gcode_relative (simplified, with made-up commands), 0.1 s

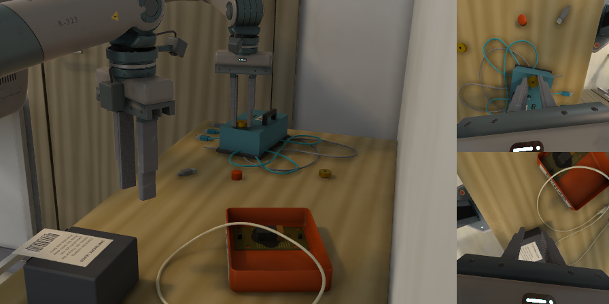R 560 -186 142, -1 0 -100, 89 -46 -1, 42. L 534 365 87, 0 0 -100, -97 -23 0, 25. Base. Camera 944 -843 466, -32 88 -34, 94 35 2

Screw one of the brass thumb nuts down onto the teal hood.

T2 G91 G1 X0.2 Y0.3 Z-0.2 A0.0 B0.0 C-11.7 S18.8
